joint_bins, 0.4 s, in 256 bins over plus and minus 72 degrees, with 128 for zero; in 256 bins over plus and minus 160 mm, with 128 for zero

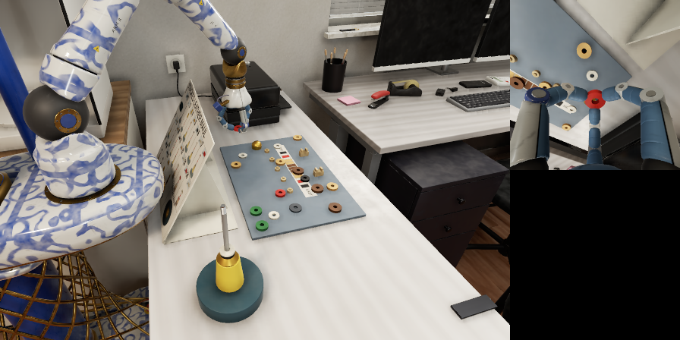R joints -32 38 -2 100 2 41 -71, 476 246 114, 1 0 -100, -18 98 0, 24, tips 0 -20 132, 18 10 133, -18 10 132. Torso joints 578. Base. Camera 284 -670 607, 21 79 -57, 96 -27 -1

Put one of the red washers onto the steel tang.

140 116 124 126 129 142 125 17 128 128 128 128 128 128 128 128 128 128 128 128 128
